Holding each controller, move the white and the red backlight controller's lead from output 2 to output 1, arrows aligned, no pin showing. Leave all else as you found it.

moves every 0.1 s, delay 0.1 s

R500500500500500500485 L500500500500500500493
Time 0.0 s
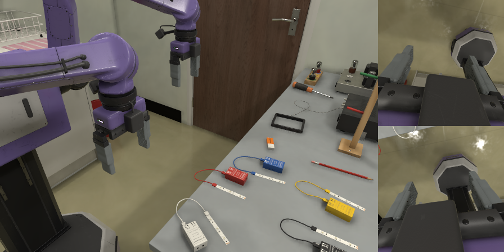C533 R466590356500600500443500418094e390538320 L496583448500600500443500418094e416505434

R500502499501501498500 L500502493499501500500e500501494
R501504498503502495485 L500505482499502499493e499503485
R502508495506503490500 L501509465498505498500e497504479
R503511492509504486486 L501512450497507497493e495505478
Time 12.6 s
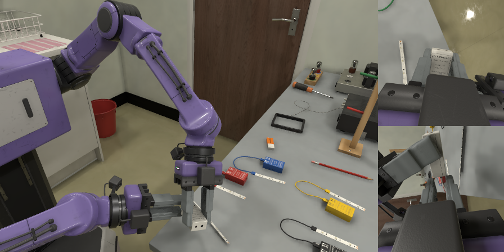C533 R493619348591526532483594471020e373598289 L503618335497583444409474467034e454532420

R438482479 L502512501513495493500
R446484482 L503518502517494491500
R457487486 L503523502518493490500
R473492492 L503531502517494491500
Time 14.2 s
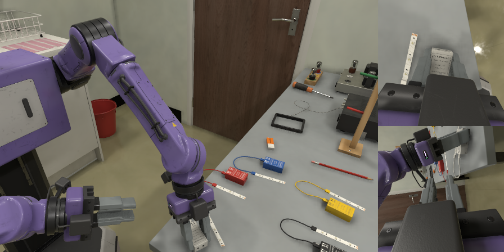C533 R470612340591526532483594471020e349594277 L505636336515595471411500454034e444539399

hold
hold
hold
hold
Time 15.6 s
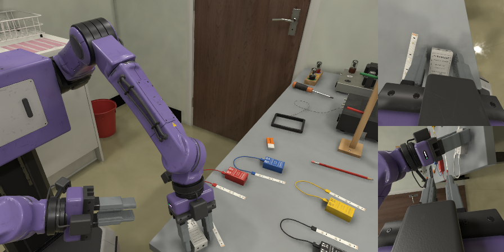C533 R470612340591526532483594471020e349594277 L505636336515595471411500454048e444539399

L498461517500498500500e486472513
R502499505 L504458528500495500503e486469518
R507497515500498500500 L514466541500491500500e491472522
R515495529500497500500 L523478552500487500500e497477524
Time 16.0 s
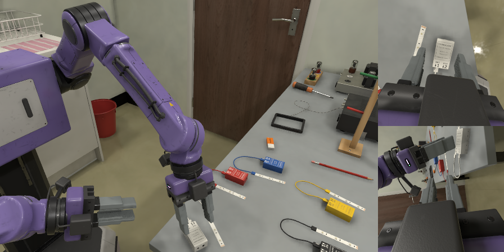C533 R470612340591526532483594471020e349594277 L505625342517594471413500451054e440531403

R523492544500495500500 L530488559499484500500e503483524
R528491555500494500500 L533494562500483500504e505487522
R530489561501493500500 L533496562500483500500e507490521
R529489559501493500500 L533496562500483500500e508493520
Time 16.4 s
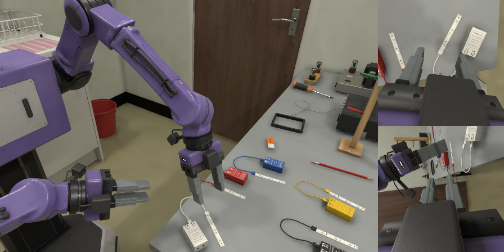C533 R477609354589526537485594470020e360594280 L513620360521594474422500437058e440525410

R525491552500494500500 L533496562500482500500
R519493539500495500500 L533497562500482500500
R511495523 L533498560500483500500
L529503552500485500500
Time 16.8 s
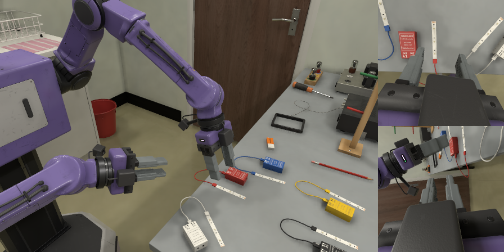C533 R485607369586526543487594470020e374593288 L524619379526594478436500423058e443523417

L523511538500489499500
L516515524500493499500
L510512512
hold
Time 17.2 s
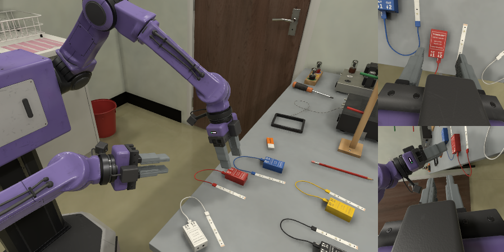C533 R485606371586526544487594470020e376593290 L531622392529594481445500416058e447524421

hold
L500500500
hold
L500501500
L505507497500499500500
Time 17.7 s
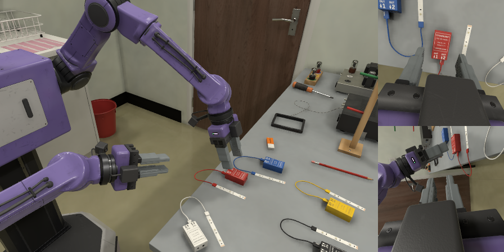C533 R485606371586526544487594470020e376593290 L532623392529594481446500416058e449525422

L510514493
L515523490500498500500
L516529489500498500492
L514530491
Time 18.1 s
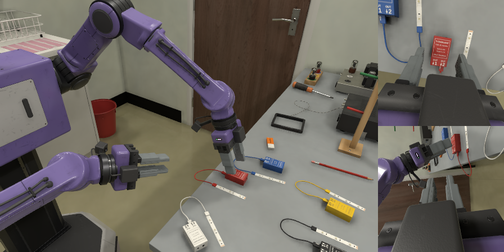C533 R485606371586526544487594470020e376593290 L535628390529594482447500415058e451528420

L511526493
L506518496500500500500
L503509498
hold
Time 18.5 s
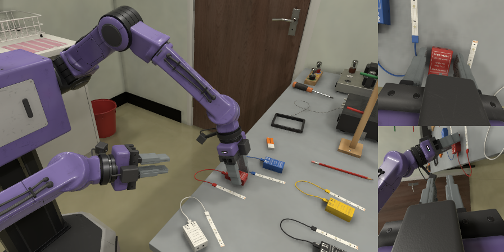C533 R485606371586526544487594470020e376593290 L538636388529594482447500415050e456535418

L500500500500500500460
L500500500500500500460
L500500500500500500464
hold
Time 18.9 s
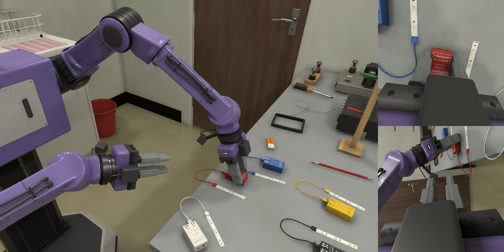C533 R485606371586526544487594470020e376593290 L538636388529594482447500415034e456536418

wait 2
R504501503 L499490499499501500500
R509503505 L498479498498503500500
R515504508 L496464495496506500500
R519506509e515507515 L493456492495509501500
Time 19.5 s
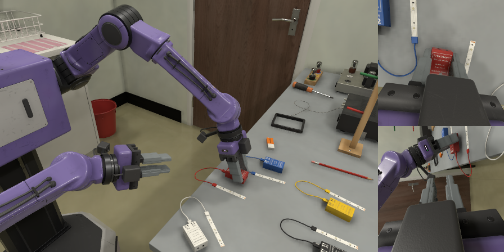C533 R487607372586526544487594470020e377593290 L538633388529594480446499416034e456535418

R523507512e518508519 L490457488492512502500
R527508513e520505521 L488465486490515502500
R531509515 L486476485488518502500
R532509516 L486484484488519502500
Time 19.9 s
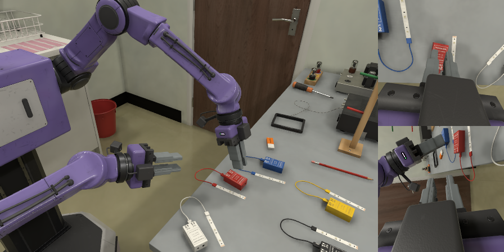C533 R494609375586526544487594470020e383595296 L535620384524592469436492424000e454528426

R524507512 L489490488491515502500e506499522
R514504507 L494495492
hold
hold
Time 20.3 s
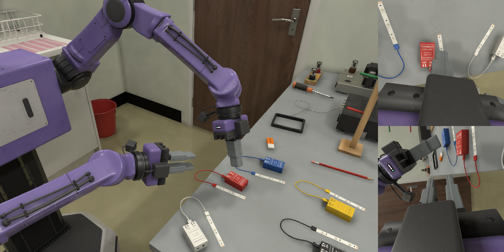C533 R502611379586526544487594470020e389594302 L532617381517589458425484436000e455527434

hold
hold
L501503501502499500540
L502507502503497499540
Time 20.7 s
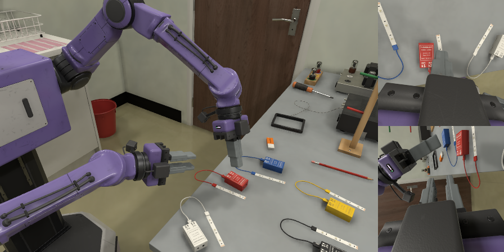C533 R502611379586526544487594470020e389594303 L532617380517589457425484436000e456527434

L503512504506495498540
L504517506508493498522
L505521508510491497500
L506524508511490497500
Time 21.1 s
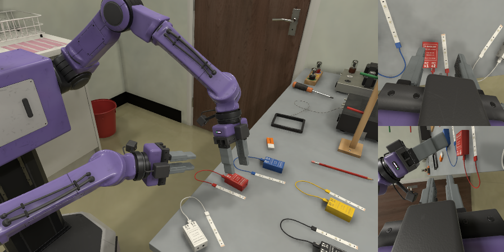C533 R502611379586526544487594470020e389594303 L533621382520591464428489431055e455528430

L506526506510491497500
L507526504508493498496
L507526501506496499500
L507524499503498499495
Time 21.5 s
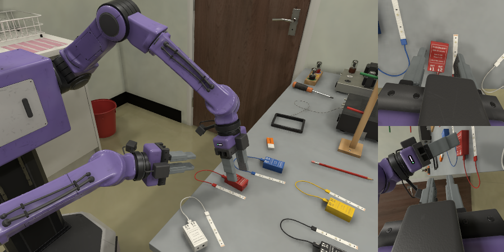C533 R502611379586526544487594470020e389594303 L535629383525594476435498424051e455531421

L506521497
L504517497
hold
hold
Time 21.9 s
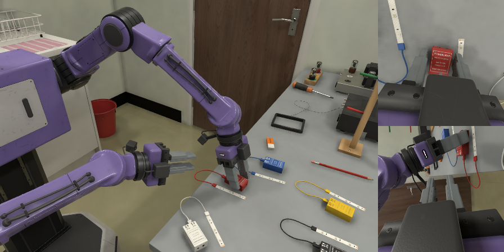C533 R502611379586526544487594470020e389594303 L537636383526594478436500423046e457536418

L500502499
L500500500500499500460
L500500500500499500460
L500500500500500500460
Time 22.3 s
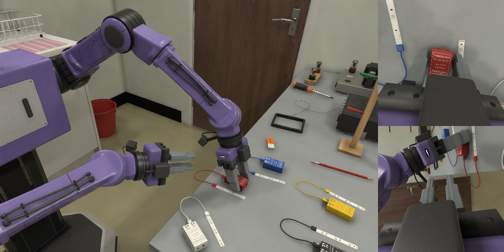C533 R502611379586526544487594470020e389594303 L537636383526594478436500423046e457537418

hold
hold
hold
L500500500500500500466
hold
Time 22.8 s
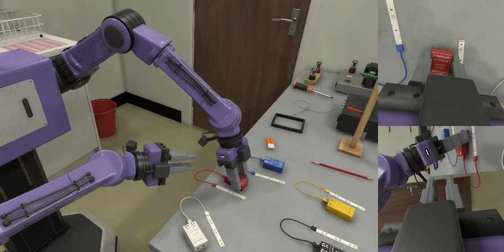C533 R502611379586526544487594470020e389594303 L537636383526594478436500423034e458537418

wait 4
R502501501 L499489499
R505501502 L498478498499502501500
R507502504 L496462497496505501500
R508502505 L493454495493508502500
R510503505 L489455493490511502500
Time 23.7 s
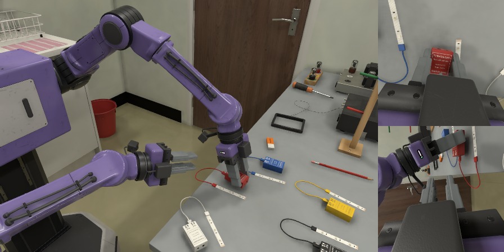C533 R503612380586526544487594470020e390594304 L537631382526594476435499424034e456534419

R512503506 L486464490488514503500
R513503506 L484475489486516504500
R512503506 L484482488485517504500
R511503506 L485486489485517503500e510502534
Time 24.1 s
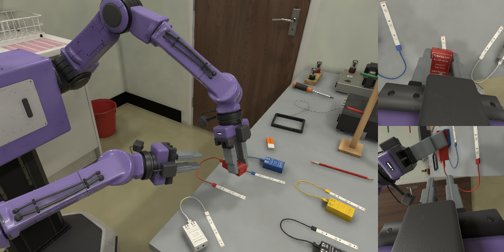C533 R506612381586526544487594470020e392594307 L533619379519591463425489434034e455528430

R509503505 L486488490486515503500e510504530
R508502504 L488491491489513502500
R506502502 L490493493491510502500
R504502502
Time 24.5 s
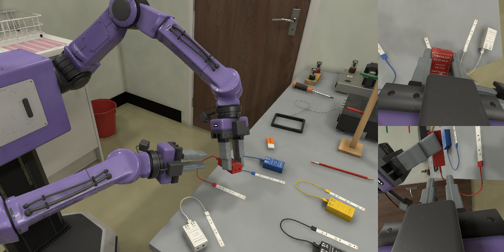C533 R510613383586526544487594470020e394593310 L528615376509584447416478451034e458529440

R502501501 L497498498497503501500
L498499499
hold
hold
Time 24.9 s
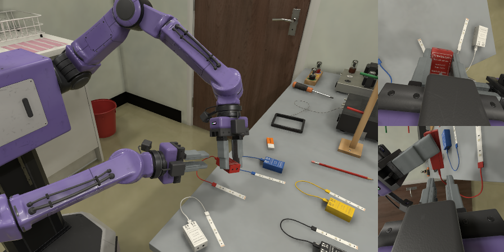C533 R511614384586526544487594470020e395593311 L527614375505582442414474456034e460530443

hold
hold
hold
hold
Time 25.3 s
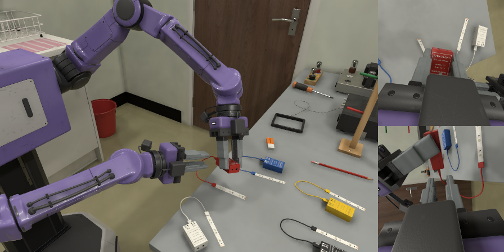C533 R511614384586526544487594470020e395593311 L527614375505582442414474457034e460530443

hold
R506501503
R512502506
R519504510
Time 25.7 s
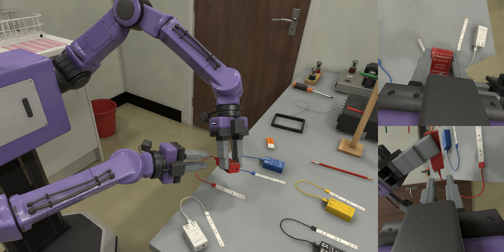C533 R511614384586526544487594470020e395593312 L527614375505582442414474456034e460530443

R521505511
R520505510
R516504508
R510502505
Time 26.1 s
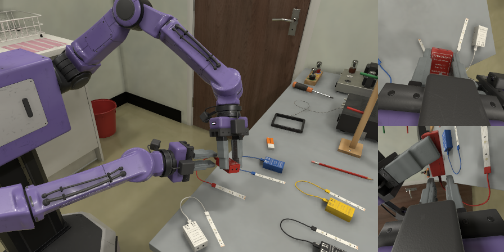C533 R517616387586526544487594470020e399591319 L527614375505582442414474456034e460530443

R505502503
hold
R500500501500500500480
R500500500
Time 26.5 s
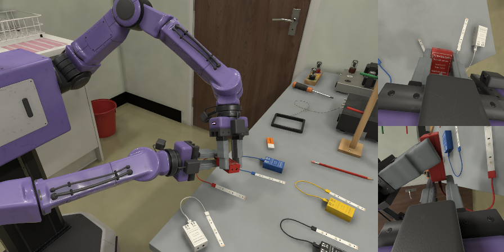C533 R520616388586526544487594470020e401590322 L527614375505582442414474456034e460530443

hold
hold
hold
hold
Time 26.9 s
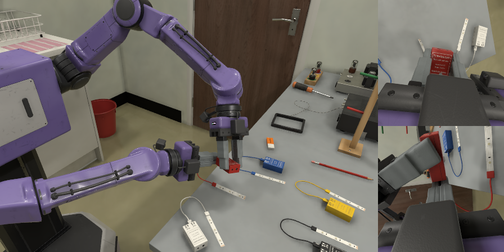C533 R520616388586526544487594470003e401590323 L527614375505582442414474456034e460530443

hold
hold
R499500503
R497501505
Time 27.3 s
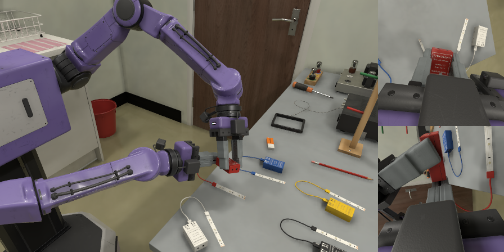C533 R520616388586526544487594470003e401590323 L527614375505582442414474456034e460530443

R496501508
R495502510
R498502511
R501503511
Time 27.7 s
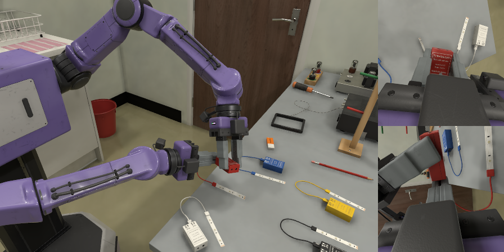C533 R519617389586526543487594470003e400592323 L527614375504582443414474457034e460530443

R507503507
R510503505
R510502502
R507500498
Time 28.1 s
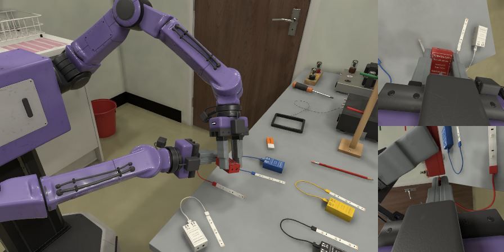C533 R521618393586526544487594470003e402592326 L527614375505582442414474456034e460530443

hold
R501499498
hold
hold
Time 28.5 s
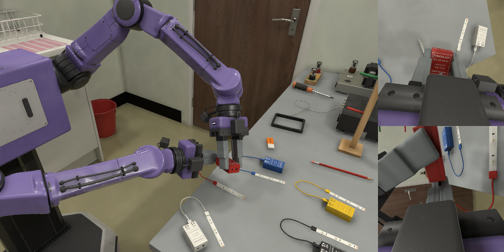C533 R522618392586526544487594470003e402590328 L527614375505582442414474456034e460530443

hold
R501499498
R502499495
R503498493
R503498492
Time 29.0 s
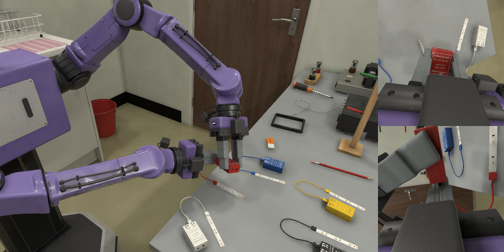C533 R523618392586526544487594470003e402589328 L527614375505582442414474456034e460530443

R504498490
R505497489
R506497487
R506497486
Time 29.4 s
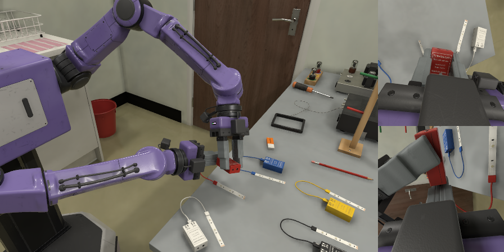C533 R523617390586526545487594470003e403587328 L527614374505581442414474457034e460530443

R505497487
R504498491
R502499495
R501501499
